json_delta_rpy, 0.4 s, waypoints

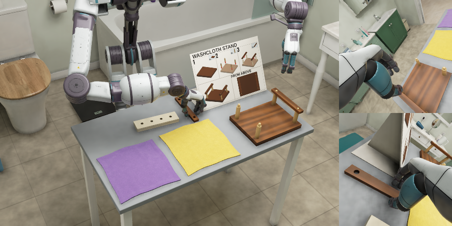R 424 184 820, -1 0 -100, -15 99 0, 38, tips 22 29 153, 33 87 155, 9 88 154. L 575 569 1122, 0 0 -100, -93 37 0, 40, tips 21 -28 153, 34 -88 155, 9 -88 154. Base. Camera 1981 -494 2221, -72 26 -64, 32 95 2

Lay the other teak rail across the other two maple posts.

{"right": {"position": {"x": -0.2, "y": 0.3, "z": -5.4}, "rotation": {"roll": -0.1, "pitch": -0.2, "yaw": 0.1}, "grip": 0.17, "thumb": {"thumb_x": 0.1, "thumb_y": 4.9, "thumb_z": 0.0}, "index": {"index_x": 0.0, "index_y": -5.1, "index_z": 0.0}, "middle": {"middle_x": 0.0, "middle_y": -4.0, "middle_z": 0.0}}, "left": {"position": {"x": 0.1, "y": 0.1, "z": -0.2}, "grip": 0.33, "thumb": {"thumb_x": 0.2, "thumb_y": 0.5, "thumb_z": 0.1}, "index": {"index_x": 0.0, "index_y": 0.1, "index_z": 0.0}, "middle": {"middle_x": 0.0, "middle_y": 0.5, "middle_z": 0.0}}, "base": {"forward": 0.0, "left": 0.1, "turn_left": 0.0}}
